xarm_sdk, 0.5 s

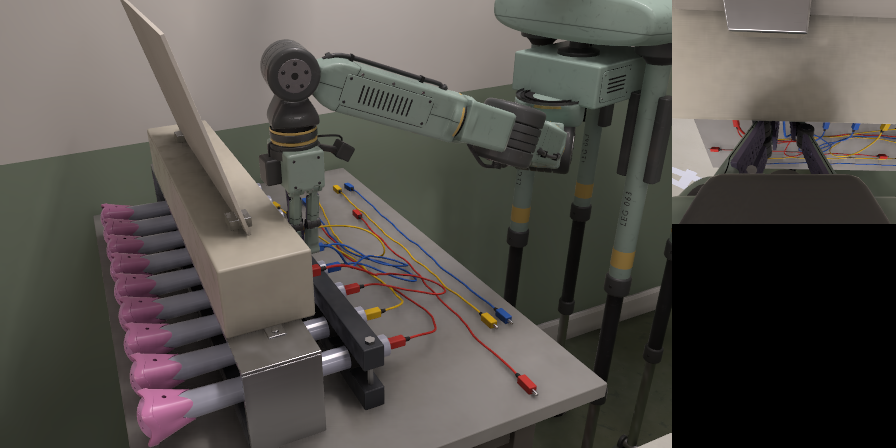R 853 78 179, 1 0 -100, -16 -99 0, 12. Base. Camera 1235 771 600, -48 -75 -45, -83 56 -4
arm.set_servo_cartesian([853.2, 77.8, 179.5, 179.9, -0.6, -9.4])
arm.set_gripper_position(85)
base.move(0.0, 0.0, 0.0)

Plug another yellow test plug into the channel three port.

arm.set_servo_cartesian([851.7, 77.5, 180.6, 179.9, -0.5, -9.4])
arm.set_gripper_position(164)
base.move(0.1, 0.0, 0.0)
